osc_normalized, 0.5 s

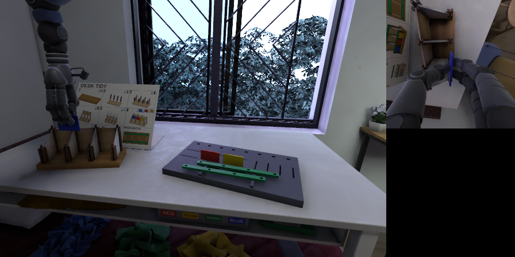R 618 5 183, -3 -2 -100, -92 -38 3, 0, tips 0 -11 177, 15 12 178, -15 11 178. Base. Camera 147 -626 367, 89 34 -31, 36 -93 1

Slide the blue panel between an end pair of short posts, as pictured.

[-0.159, 0.300, -0.203, -0.011, 0.001, 0.079, 1.00, 0.000, 0.000, 0.000, 0.000, 0.000, 0.000, 0.000, 0.000, 0.000, 0.000, 0.000, 0.000]
